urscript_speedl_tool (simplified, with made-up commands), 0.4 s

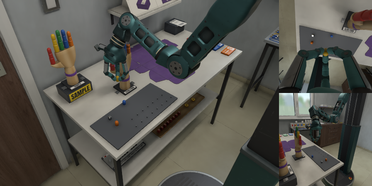R -101 582 769, 0 100 0, 87 0 50, 10, tips 0 -13 151, 12 7 151, -12 7 151. Base. Camera 790, 0 66 75, 100 1 0

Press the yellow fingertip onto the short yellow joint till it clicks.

speedl(in_tool([0.157, 0.076, -0.155, -0.01, 0.01, -0.18]), a=5)
rq_move(225)
set_thumb([0.000, 0.000, 0.000])
set_index([0.000, 0.000, 0.000])
set_middle([0.000, 0.000, 0.000])
set_base([0.000, 0.000, 0.000])
